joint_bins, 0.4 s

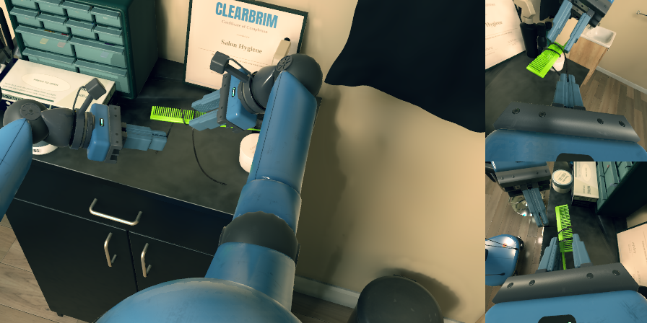R joints -4 45 51 47 -89 79, 691 -13 175, 4 73 -68, 95 19 26, 26. L joints 3 17 78 66 -70 105, 636 48 142, 42 -84 -35, -90 -44 0, 2. Torso joints 845. Camera 14 -237 935, 61 12 -78, 28 -96 6

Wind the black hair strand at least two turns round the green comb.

128 128 129 128 128 128 1 125 136 155 117 116 163 15 128
